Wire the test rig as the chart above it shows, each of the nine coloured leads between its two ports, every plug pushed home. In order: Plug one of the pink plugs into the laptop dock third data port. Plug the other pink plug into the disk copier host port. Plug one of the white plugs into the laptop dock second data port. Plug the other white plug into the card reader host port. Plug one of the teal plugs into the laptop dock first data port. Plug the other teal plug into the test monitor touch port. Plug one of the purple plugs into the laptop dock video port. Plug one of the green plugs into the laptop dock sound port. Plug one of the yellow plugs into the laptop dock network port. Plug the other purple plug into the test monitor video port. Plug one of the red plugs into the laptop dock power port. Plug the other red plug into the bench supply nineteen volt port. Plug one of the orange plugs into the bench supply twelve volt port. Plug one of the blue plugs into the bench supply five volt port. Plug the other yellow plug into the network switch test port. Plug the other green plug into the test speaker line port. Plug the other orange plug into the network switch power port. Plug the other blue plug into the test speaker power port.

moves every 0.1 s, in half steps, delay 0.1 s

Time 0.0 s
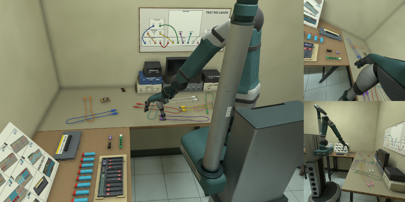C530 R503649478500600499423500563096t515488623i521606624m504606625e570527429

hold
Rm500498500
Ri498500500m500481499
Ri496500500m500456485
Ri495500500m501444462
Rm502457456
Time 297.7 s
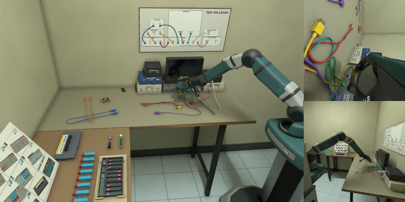C530 R551681608502569572401491511004t518533607i519558608m506545563e626588517

R459526552
R473524546501502501500
R485516526
hold
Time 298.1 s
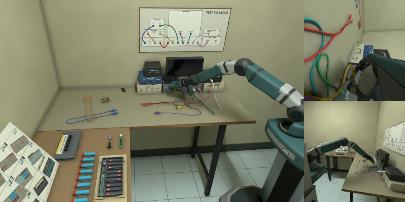C530 R543686618503570571401491513004t518533607i519558608m506545563e621602523

hold
hold
R500500500
hold
hold
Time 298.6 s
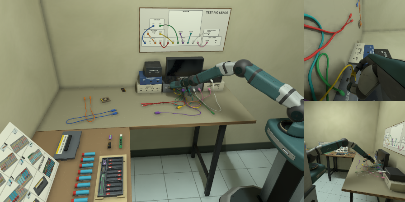C530 R543686618502570572401490513004t518533607i519558608m506545563e621604523

R497508503500500497500
R492518509500498494500
R488526513502496491500
R488526513502494491500
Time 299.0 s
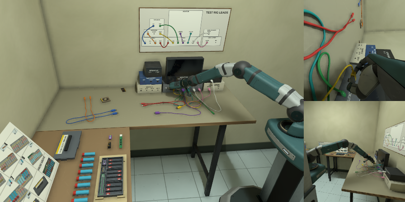C530 R542689620503570572401493511004t518533607i519558608m506545563e620606524

R487526512502494491500
R488526511501494490500
R491520508501496493500
hold
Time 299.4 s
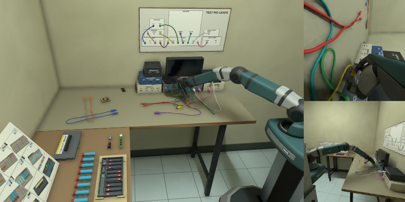C530 R539694622505569572400500507004t518533607i519558608m506545563e618615526

hold
hold
R500500500
hold
Rt502519488i502485490
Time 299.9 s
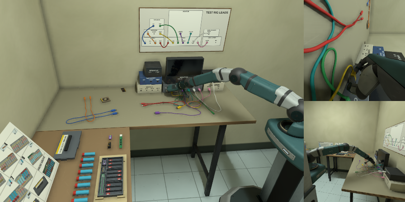C530 R539695622505568573400500507004t518533607i519558608m506545563e618617526

R499500504
R499500507
R501502508
R499500507
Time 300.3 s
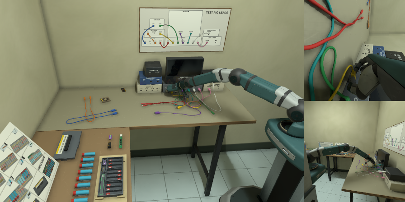C530 R539695623506568573400500507003t518533607i520558608m506545563e618618526

R499500507
hold
R500500506500500500500
R499498507
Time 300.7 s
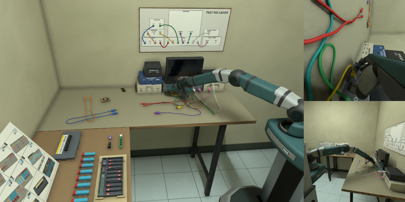C530 R539695625506568573400500508003t518533607i520558608m506545563e618620527

R499500507
R498500509
hold
hold
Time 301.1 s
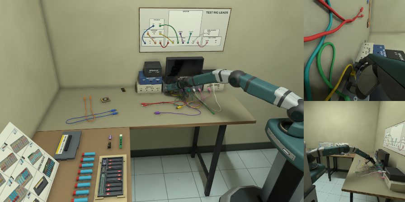C530 R539695625506568573400501508003t519533607i520558608m506545563e618621527

Rt501518489
hold
R499500501500500500500t501516491i501486492
R503500503t501513493i501489494
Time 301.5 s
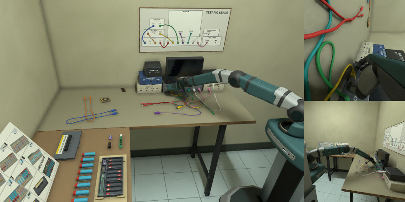C530 R539695626506568573400500508003t519533607i520558608m506545563e618621527

R507498504t501510494i500491495
R510498504500502500500t501509495i500492496
R513500503t501508496i499493497
R516500503t500506497i500493497
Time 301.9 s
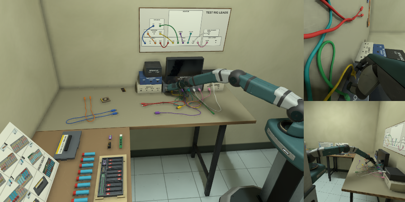C530 R540694626506568573400500508003t519533606i519559608m506545563e618620527

R516500503i501493497
Rt501505497
Rt501504498
R507500504i501492496
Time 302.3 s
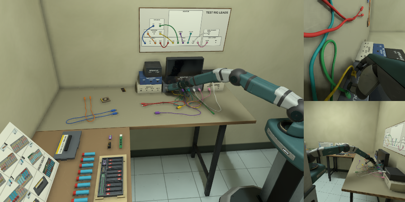C530 R541694626507568573400500509004t518534606i518561609m506545563e619619527

hold
hold
hold
Rt501507497i502490495m500500501
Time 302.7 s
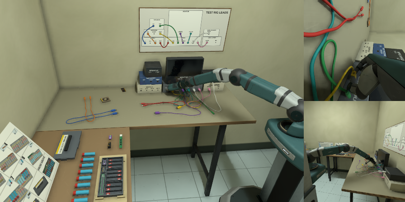C530 R541694626507568573400501509005t518533606i518561609m506545563e619618527

Rt501511495i502486493
R509500508i502486492
R509500511500502500500m500500499
R511500512
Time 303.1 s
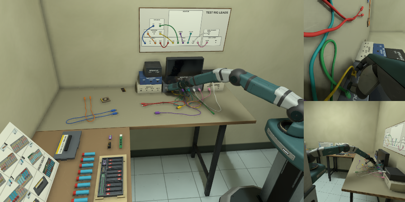C530 R541694626507568573400501508003t518535606i518561609m506545564e619619527

hold
hold
hold
R506500505
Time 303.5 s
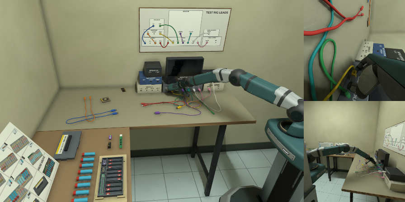C530 R541694626507568573400501509003t518535605i518561609m506545563e619619527

R501500501t500507497i502488494
Rt500502499i501496498
Rt500499500i500501500
Rt500496500i500503500
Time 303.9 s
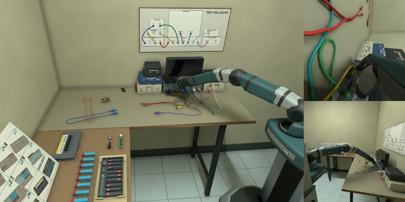C530 R541694626507568573400500509003t518535605i518562609m506545563e619619527

R504500504500500500500t500496501i499503500
R500500500
Ri500502500
Ri500501500
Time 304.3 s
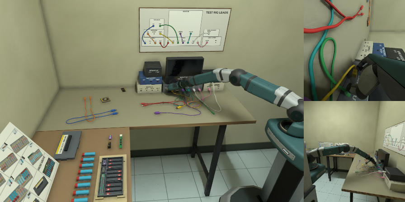C530 R541694626507568573400501509008t518531606i517565609m506545563e619619527

Rt500499500
hold
hold
R501500501
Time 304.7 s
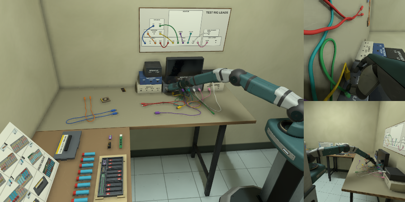C530 R541694626507568573400501509010t518531606i517566609m506545563e619619527

R503498500t500499499
R505484491
R509468478
R509454463500498500500t500501500m500499502
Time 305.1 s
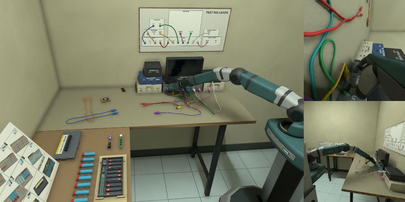C530 R542692625507568573400500509010t518530605i517566609m506545563e619617527

R511450451500498500500t500500501i500500499m500499506
R514446435496498502500i500499499m500499509
R519444424489502504500t499495501i500504499m500500508
R536442420472514507500t499494501m500500506
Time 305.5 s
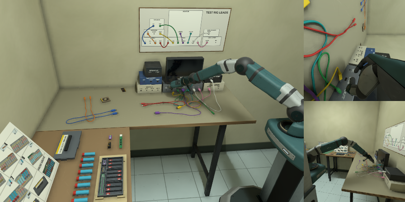C530 R544682614505569572400499507009t518530606i517565608m506543569e621600522

R553442422454530510500
R557450433450536512500t499497500
R548460446457532510500
R529478470475520504500
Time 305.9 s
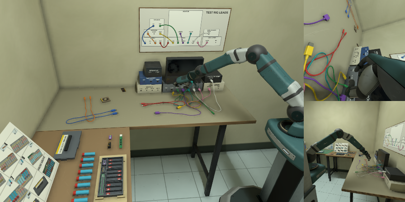C530 R554672598510587549404496526017t517524606i517569608m506543574e628581513

R512490489489510501500
hold
hold
R484506521502502504500t500495500i499505499
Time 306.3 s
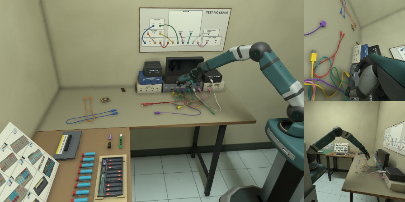C530 R557670595511590541405497532017t517524606i517569608m506543574e631577511

R466510545505504507500t499488507i498515510
R447518566508504512500t498484513i498514512
R438520576510506516500t498487513
R437528578510506516500i500505505
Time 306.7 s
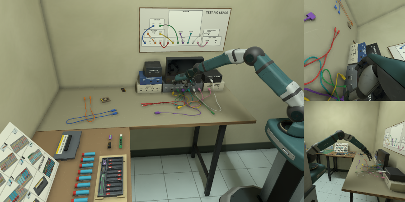C530 R549672605507590544407490535037t516511615i515584618m506543574e627584515

R439536575510504516500t498498503
R454554555509502511500t500499501
R472566531506502508500i500501500
R485568514
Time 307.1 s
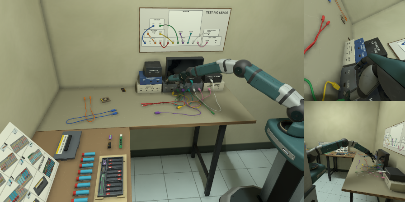C530 R538681618501588548409481537044t514507621i515587621m506543574e621604523

R491562508
R495550503
R497536500
R495522493500498500500
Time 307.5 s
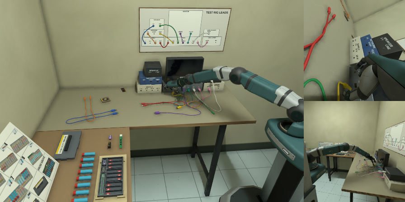C530 R537693620500587549410479537044t515506621i515588621m506543574e618616526

R489516485
R481508476500496500500
R478504467500494500500t499500500
R475504465500494500500t501500500
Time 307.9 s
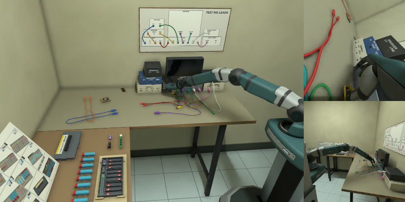C530 R534695617499587549409479535044t513506621i515588621m506543574e617617525

R475502465500494500500
R474502466500494500500t503500500
R474502466500494500500t504500500
R473502468500494500500
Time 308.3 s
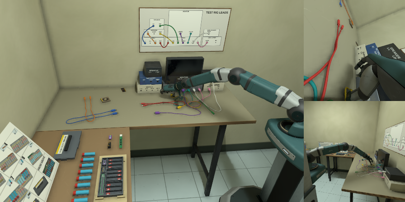C530 R529695610497587549407480531044t511506620i515588621m506543574e615615523

R471502466499494501500t505500500
R471502466499494501500
R471502466t505500500
R470502468500494500500t505500500
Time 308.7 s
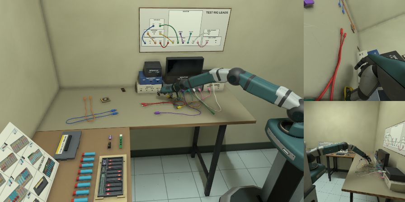C530 R523695603495587549406480527044t512506620i515588621m506543574e613614520

R473500471501494501500t505500500
R483488483t505500500
R496468496
R503436503
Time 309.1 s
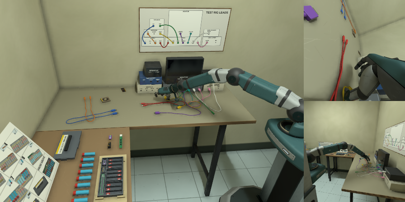C530 R519694599493587549405479524044t517506620i515588621m506543574e611614518

R503414503t498500500
R501414501
R500428500
R500458500
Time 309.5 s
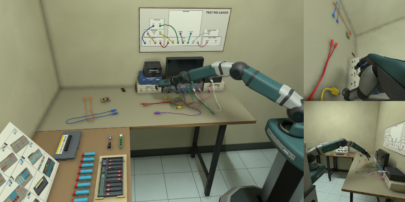C530 R519678599493587549405479524044t516506620i515588621m506543574e613605516

hold
hold
hold
R495518512500502500500
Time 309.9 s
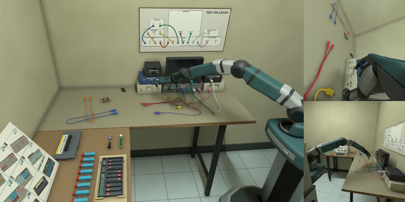C530 R519674599493587549405479524044t516506620i515588621m506543574e614602515

R491538522
R486554531
R485554532500502500500
R489548525
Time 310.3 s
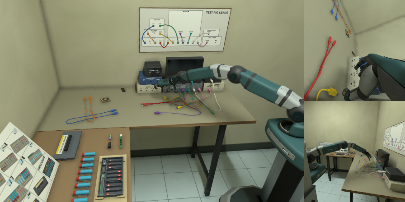C530 R517682604494587549405479525044t516506620i515588621m506543574e612611518

R493542517
R498532509
R502522504
R506512502
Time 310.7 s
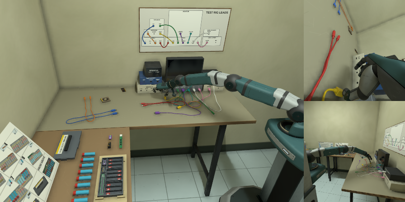C530 R516690607495587549406479526044t516506620i515588621m506543574e611624520

R510508501500502500500
R511504502
R510504501t499500500
R509506502t499500500
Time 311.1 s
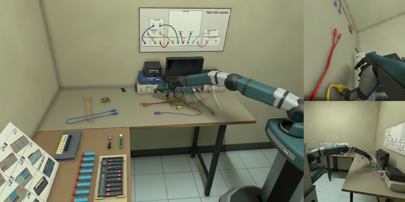C530 R518692607495587549406479527044t515506620i515588621m506543574e611623520

R507506501t500500501
R504506501t501500500
R503500500t501500500
R501488499
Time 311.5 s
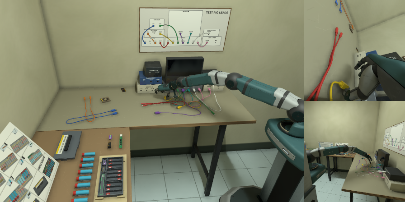C530 R519693607495587549406479527044t515506621i515588621m506543574e612622521

R500476500
R500470500
R503470500t500502497i500496494
R515478498501496490500t501510490i501488487
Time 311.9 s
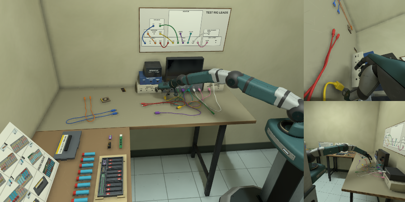C530 R519688607495587549406479527044t515506620i515588621m506543574e612619520

R528488495500490479500t501512486i501488487
R537496495500488473500t500511489i501490492
R535496496500488476500t500508494i501492498
R524498497500492484500i501495500
